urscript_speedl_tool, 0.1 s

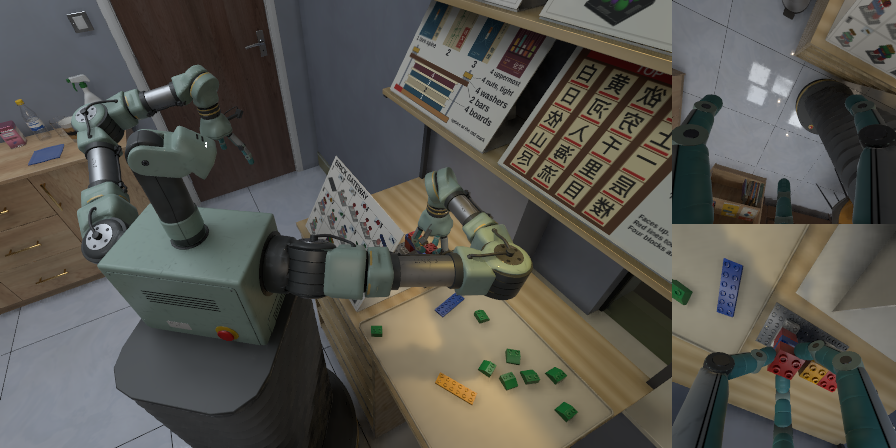R 219 815 710, -1 100 0, -46 0 89, 27, tips 0 -19 144, 21 10 145, -20 10 146. L -391 608 939, 0 100 0, 98 0 -20, 142, tips 0 82 147, 71 -41 147, -71 -41 147. Base. Camera 944, -5 70 71, 100 8 0

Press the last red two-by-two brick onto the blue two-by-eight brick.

speedl(in_tool([-0.005, 0.009, 0.063, 0.00, 0.00, 0.00]), a=5) # right
rq_move(234) # right
set_thumb([0.000, -0.010, 0.007]) # right
set_index([0.000, 0.000, 0.000]) # right
set_middle([0.000, 0.000, 0.000]) # right
speedl(in_tool([0.000, 0.000, 0.000, 0.00, 0.00, 0.00]), a=5) # left
rq_move(0) # left
set_thumb([0.000, 0.000, 0.000]) # left
set_index([0.000, 0.000, 0.000]) # left
set_middle([0.000, 0.000, 0.000]) # left
set_base([0.000, 0.000, 0.00])
